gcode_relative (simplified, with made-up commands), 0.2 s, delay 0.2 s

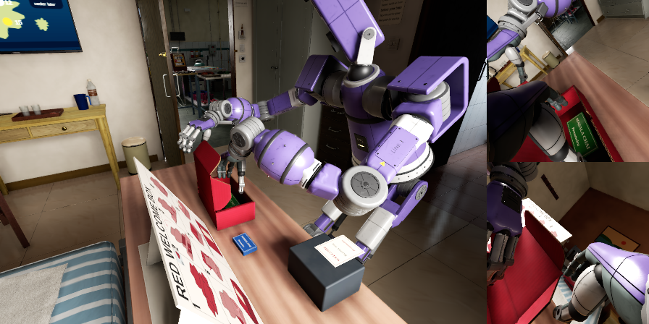R 599 -212 935, 51 27 -82, 61 56 56, 53, tips 15 13 124, 21 81 125, 4 81 125, -13 82 122. L 510 -74 862, 9 0 -100, -1 100 0, 95, tips 15 6 124, 21 -103 125, 4 -104 125, -13 -103 121. Base. Camera 762 561 1254, -37 -82 -43, -91 42 -2

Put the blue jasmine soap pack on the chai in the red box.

T1 G91 G1 X0.0 Y0.0 Z0.0 A0.0 B0.0 C0.0 S53.3
T2 G91 G1 X-6.4 Y31.5 Z1.2 A-0.6 B-0.2 C6.5 S71.7
T2 M100 (thumb) 0.1 -3.3 0.1
T2 M100 (index) 0.0 1.0 0.0
T2 M100 (middle) 0.0 -3.3 0.0
T2 M100 (ring) 0.0 1.0 0.0
